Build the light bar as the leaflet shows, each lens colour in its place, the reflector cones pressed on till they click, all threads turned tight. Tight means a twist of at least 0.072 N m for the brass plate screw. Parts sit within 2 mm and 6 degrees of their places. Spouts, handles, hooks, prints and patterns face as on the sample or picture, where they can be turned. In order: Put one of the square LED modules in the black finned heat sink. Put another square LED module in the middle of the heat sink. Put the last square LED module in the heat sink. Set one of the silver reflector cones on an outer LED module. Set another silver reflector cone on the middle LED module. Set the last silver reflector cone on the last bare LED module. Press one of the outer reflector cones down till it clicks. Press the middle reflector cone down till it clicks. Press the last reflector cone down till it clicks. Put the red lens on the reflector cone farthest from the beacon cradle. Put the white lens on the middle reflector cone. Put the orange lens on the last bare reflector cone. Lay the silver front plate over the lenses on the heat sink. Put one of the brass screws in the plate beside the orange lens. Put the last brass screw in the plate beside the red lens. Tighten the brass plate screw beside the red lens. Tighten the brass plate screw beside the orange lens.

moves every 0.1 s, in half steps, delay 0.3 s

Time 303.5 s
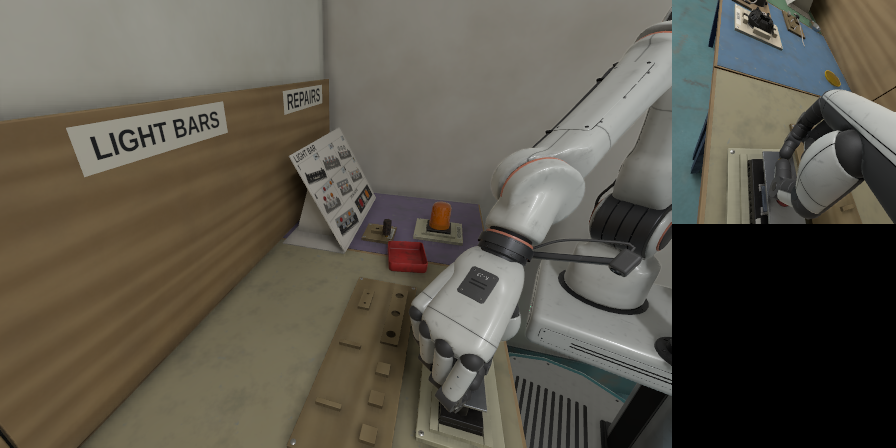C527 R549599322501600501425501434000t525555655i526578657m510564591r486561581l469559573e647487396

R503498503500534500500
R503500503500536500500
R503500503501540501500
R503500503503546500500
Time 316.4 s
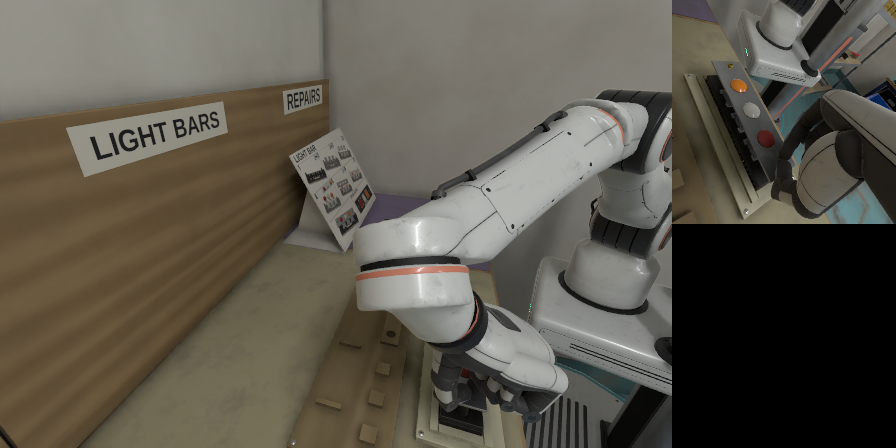C527 R550598320500600502596499528000t522554655i527577657m509564589r486561579l469559573e603520363

Rt504511494i501492496
Rt501504498i500497499
Rt500499500i500501500
Rt500498500i500502500
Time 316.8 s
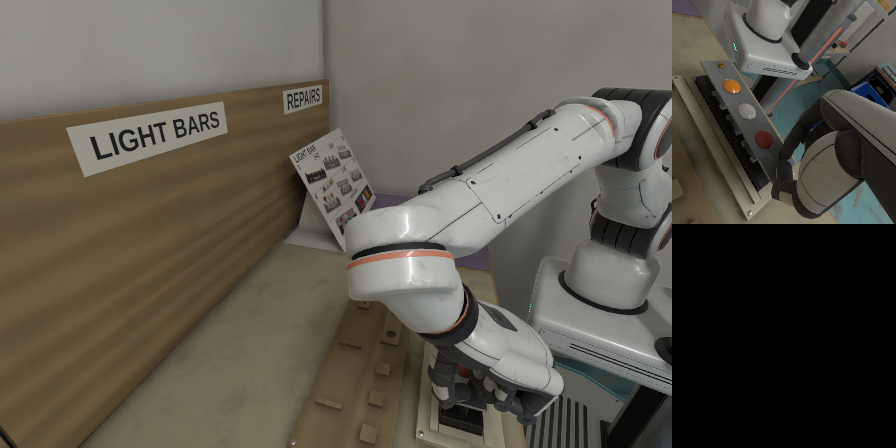C527 R550598320500600502597500523000t522555655i527577657m509564589r486561579l469559573e603519364

Rt500497500i500503500
R503500500t500497500i500503500
Rt501498500i500503500m500499505r500499502l500499502
Rm500498509r500500505l500500504
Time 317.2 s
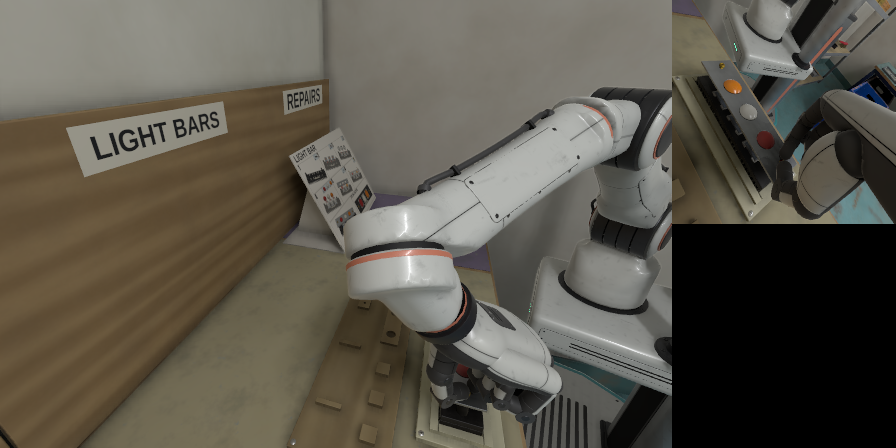C527 R550598320500600501597499523000t522553655i526579657m509564589r486561579l469559573e602519365

R501498501500496500500t501500500m500499508l500500504
R503498503500472500500r500499503l501500502
R503498503500446500500m499500504r500499503l500500502
R504498501500426500500t501501500i499500500m499500505r500496505l502497505
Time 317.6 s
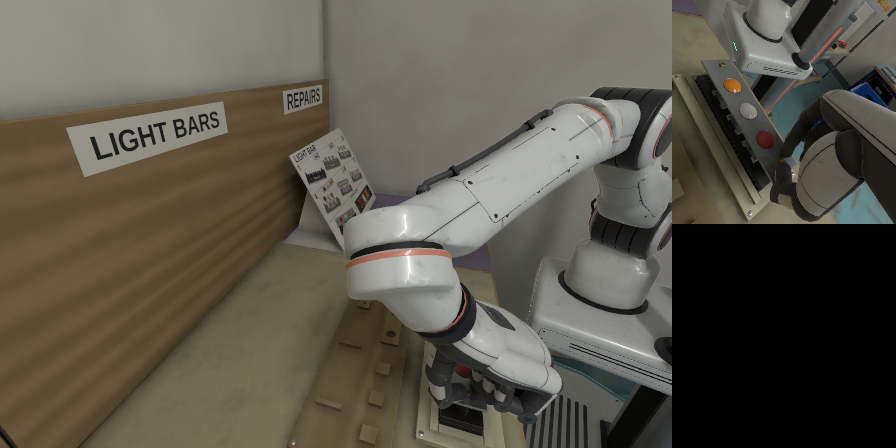C527 R550598320500600501597499523000t523551655i526581657m509562596r486561583l468559575e602519365

R506498503500414500500t501501499m500500503r500497505
R506498503500408500500m500500503r500498505l501499503
R504498504501406501500m500500503l500500503
R503498506501406501500r500500503
